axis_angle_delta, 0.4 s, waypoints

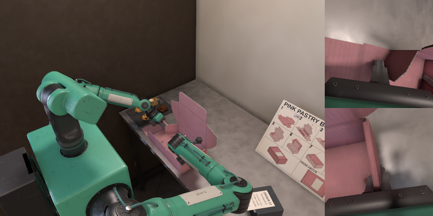R 555 79 21, 38 -1 -92, -2 -100 0, 9. L 601 364 21, 37 -49 -79, -1 -85 52, 0. Base. Camera -16 -638 1083, 41 68 -61, 83 -55 -7

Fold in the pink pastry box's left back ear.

right position: 0.2 -0.1 -0.6; rotation: -0.07 -0.99 -0.12 1.9; gripper: 0.0
left position: -1.0 -2.8 0.0; rotation: 0.99 -0.08 0.06 16.1
base: 0.0 0.0 0.0
